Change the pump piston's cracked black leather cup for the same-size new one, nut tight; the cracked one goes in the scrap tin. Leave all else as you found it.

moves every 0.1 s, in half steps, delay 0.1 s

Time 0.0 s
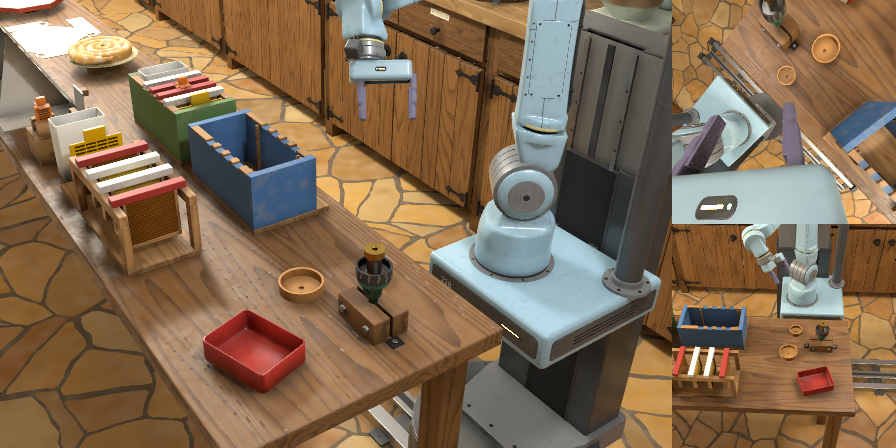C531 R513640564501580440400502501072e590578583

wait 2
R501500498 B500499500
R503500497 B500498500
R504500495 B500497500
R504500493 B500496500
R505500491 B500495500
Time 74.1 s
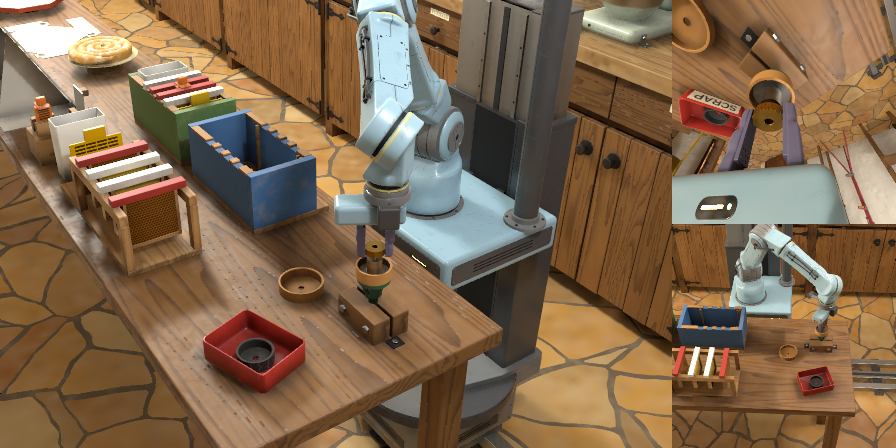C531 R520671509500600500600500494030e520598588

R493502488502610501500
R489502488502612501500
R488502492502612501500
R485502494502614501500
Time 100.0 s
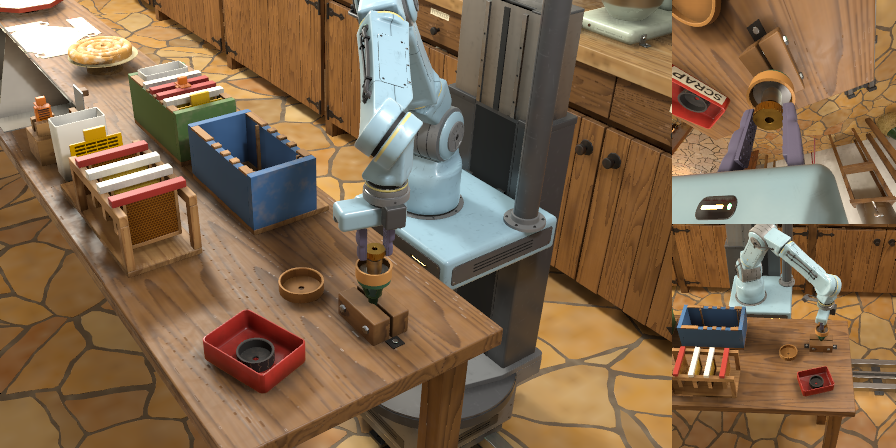C531 R520671510500600499598500522030e522597588

R495504488502608501500
R493504488502606501500
R491504489502608501500e510506486
R488504492502608501500
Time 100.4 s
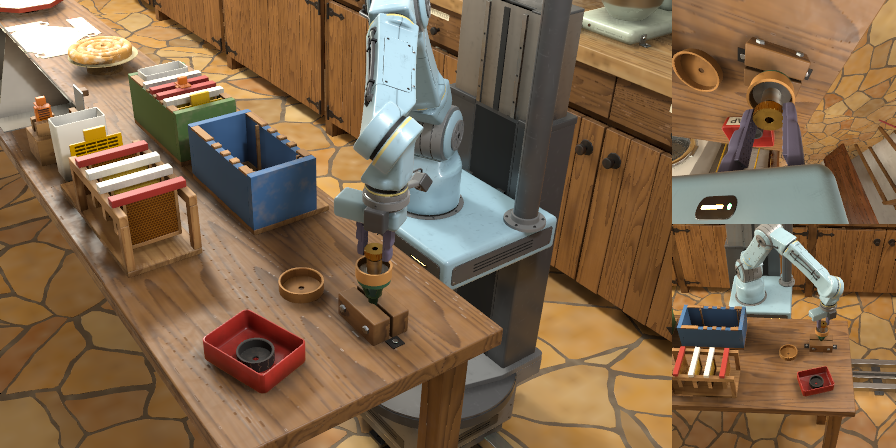C531 R519671507500600500584500445030e526598585

R485504494502608501500
R485504495502606501500
R484504499502608501500
R485504502502608501500
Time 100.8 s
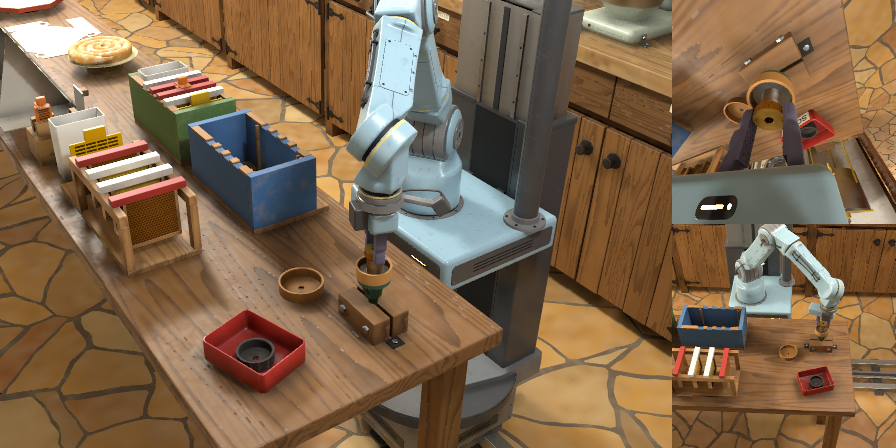C531 R517672505500600499518499402030e529598582

R484504504502606501500
R486504506502598501500
R489502509502592501500
R489502509502590501500
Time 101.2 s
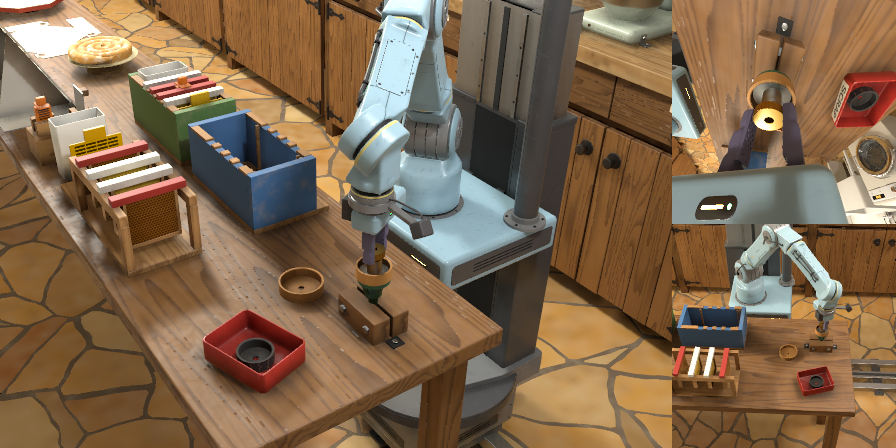C531 R514672506500600499444500417030e533598581

R493502510502580501500
R495502509502570501500
R498502506500546500500
hold
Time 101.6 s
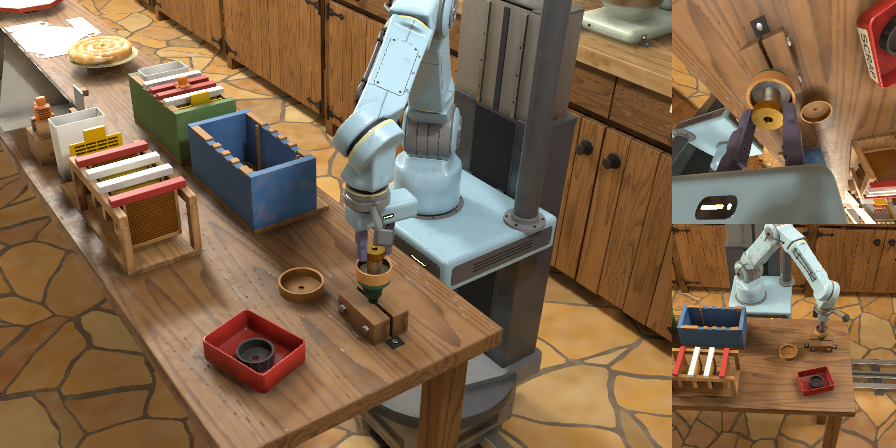C531 R512672508500600500408500462031e537597581

hold
R499502504500532500500
R498502508500562500500
R500502508500570500500
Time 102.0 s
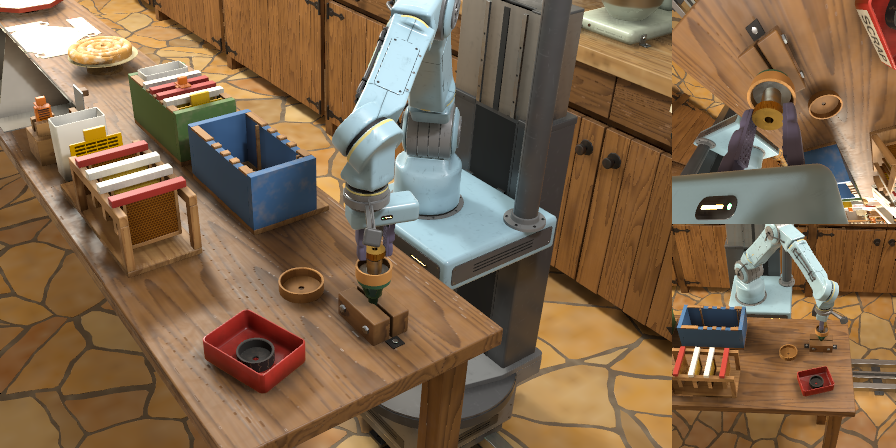C531 R512672508500600500403500478031e538597582

R500500508500566500500
R501500504500542500500
hold
hold
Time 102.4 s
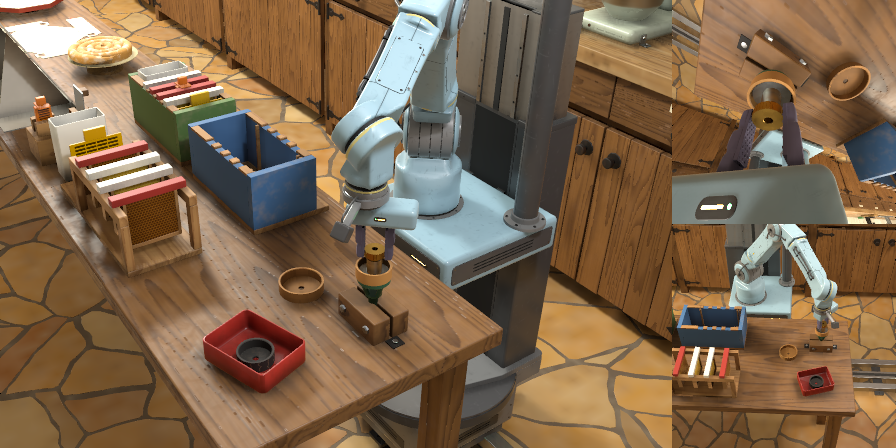C531 R512672510501600500402501520031e541597582

R498500499500500500511
hold
hold
hold
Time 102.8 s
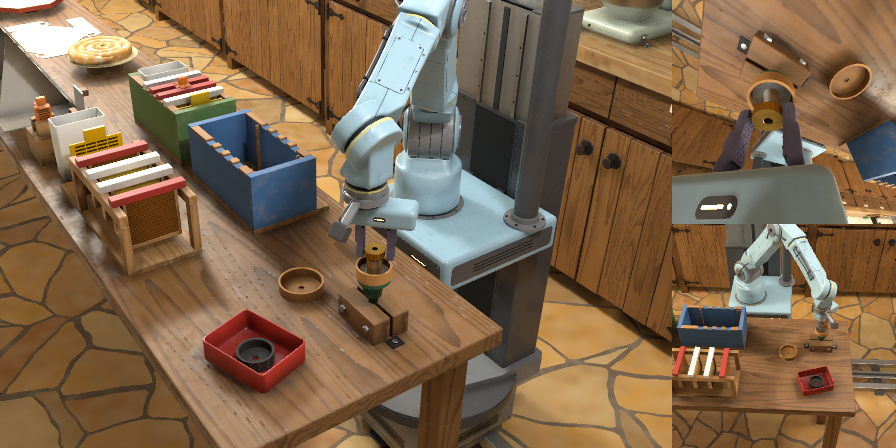C531 R512672510501600500402501521040e541597582

R500498500
R499480502
R498458506500500500530
R501438517
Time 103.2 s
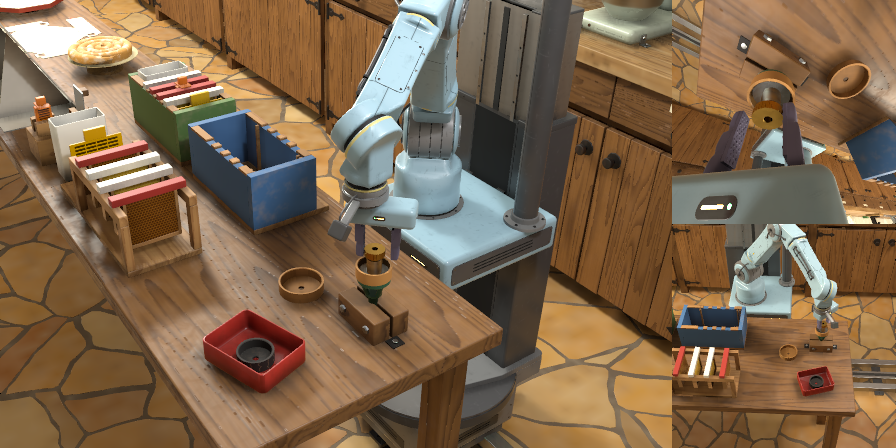C531 R512670510501600500402501521041e541596582

R507432525
R509438526
R506452521
R503472511
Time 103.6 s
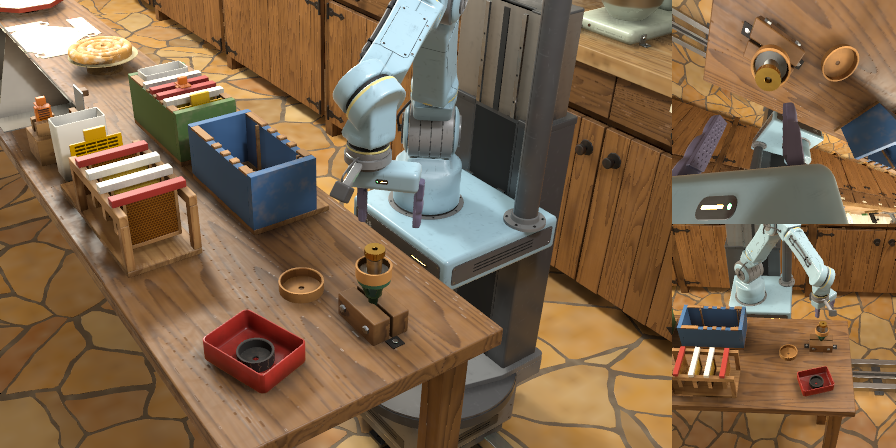C531 R513657514501600500402501521072e542592589

hold
hold
hold
hold
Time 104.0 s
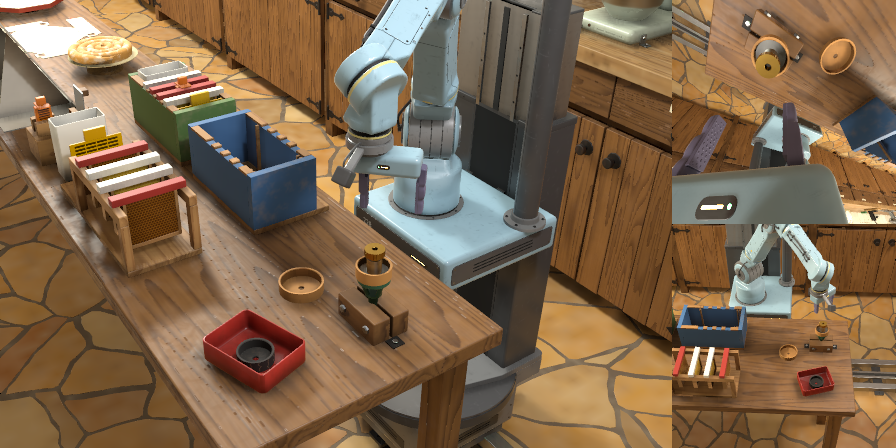C531 R513653516501600500402501521071e543591591

hold
hold
hold
hold
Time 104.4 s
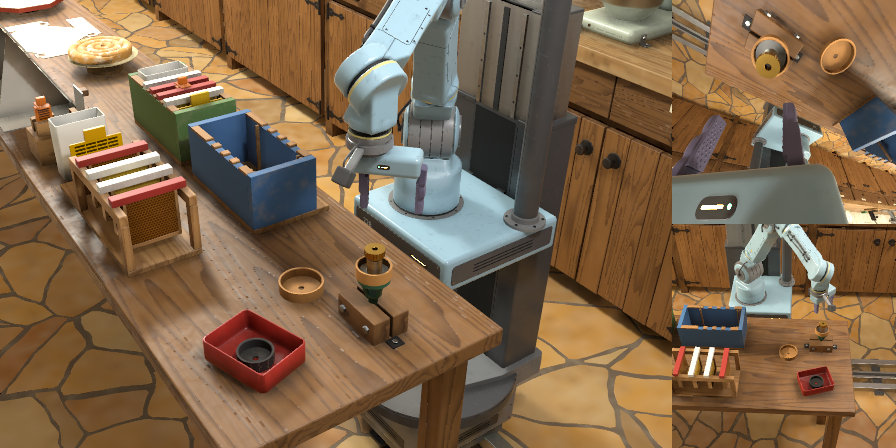C531 R513653516501600500402501521071e543591591

hold
hold
hold
hold
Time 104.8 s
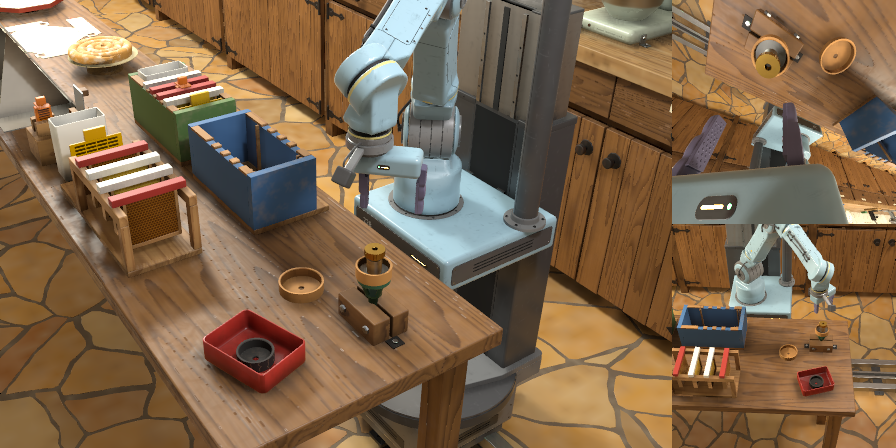C531 R513653516501600500402501521071e543591591

done
